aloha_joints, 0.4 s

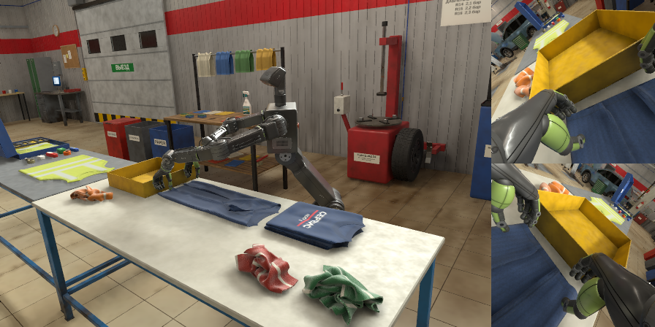R joints 78 5 -94 79 41 -78 96, 556 60 56, 3 9 -100, 98 -21 1, 43, tips 15 18 124, 21 76 125, 5 76 125, -12 77 121, -28 79 109. L joints 76 34 -85 52 98 -46 -15, 663 224 48, -6 -9 -99, -88 48 1, 44, tips 15 -17 124, 21 -76 125, 4 -76 125, -12 -77 122, -27 -79 110. Torso joints 404. Base. Camera -47 2042 729, 13 -95 -29, -99 -12 -6
[1.323, 0.585, -1.488, 0.911, 1.702, -0.797, -0.264, 0.46, 0.015, -0.017, 0.124, 0.021, -0.076, 0.125, 0.004, -0.076, 0.125, -0.012, -0.077, 0.122, -0.027, -0.079, 0.110, 1.355, 0.090, -1.648, 1.385, 0.707, -1.362, 1.673, 0.45, 0.015, 0.018, 0.124, 0.021, 0.076, 0.125, 0.005, 0.076, 0.125, -0.012, 0.077, 0.121, -0.028, 0.079, 0.109, 0.404, 0.000, 0.000, 0.000]

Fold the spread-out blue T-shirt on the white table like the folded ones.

[1.322, 0.583, -1.489, 0.912, 1.700, -0.795, -0.259, 0.46, 0.015, -0.017, 0.124, 0.021, -0.076, 0.125, 0.004, -0.077, 0.125, -0.013, -0.076, 0.122, -0.027, -0.079, 0.110, 1.355, 0.091, -1.647, 1.381, 0.707, -1.358, 1.669, 0.46, 0.015, 0.018, 0.124, 0.021, 0.076, 0.125, 0.004, 0.077, 0.125, -0.012, 0.077, 0.121, -0.028, 0.079, 0.109, 0.404, 0.000, 0.000, 0.000]
